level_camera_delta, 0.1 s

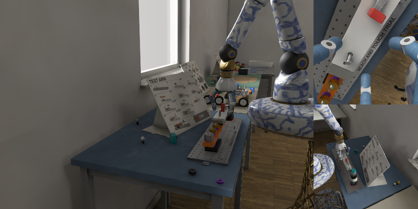R 305 305 1157, 3 99 11, 92 2 -38, 76, tips 0 -46 146, 40 23 147, -39 23 146. Base. Camera 445, 0 24 97, 100 2 0

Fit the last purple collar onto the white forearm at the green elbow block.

R500500500500500500509t500493502i506503502m493504502
